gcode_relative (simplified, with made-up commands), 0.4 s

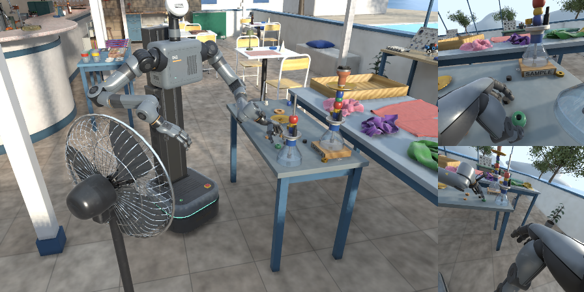R 406 -290 832, -15 32 -94, 91 42 0, 96, tips 17 -17 120, 30 110 121, 6 111 122, -18 111 119. L 634 220 748, 48 -13 -87, -26 -97 0, 36, tips 17 -10 123, 27 -82 125, 6 -44 75, -13 -40 67. Base. Camera 1524 -1078 1492, -65 62 -45, 70 72 -1

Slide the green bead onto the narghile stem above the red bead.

T2 G91 G1 X5.6 Y-2.5 Z-26.3 A0.0 B0.0 C0.0 S25.3
T2 M100 (thumb) -0.2 -4.5 0.0
T2 M100 (index) -0.3 4.7 0.0
T2 M100 (ring) 0.2 -0.1 -1.1
